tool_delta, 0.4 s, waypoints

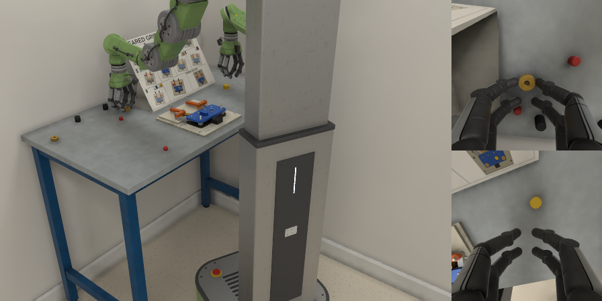R 18 684 1948, 0 100 -1, 79 1 61, 16, tips 19 -16 147, 18 16 146, -18 16 146, -18 -16 147. L -422 758 1769, 0 100 0, -52 0 -85, 24, tips 19 20 146, 18 -20 146, -18 -16 145, -18 16 145. Base. Camera 776, 0 48 88, 100 1 0

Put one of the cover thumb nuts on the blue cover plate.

R500500500500500500499t500500500i500501500m500500500r500500500 L504503459500500500485t500496499i500505499m500500500r500500500 B500500500
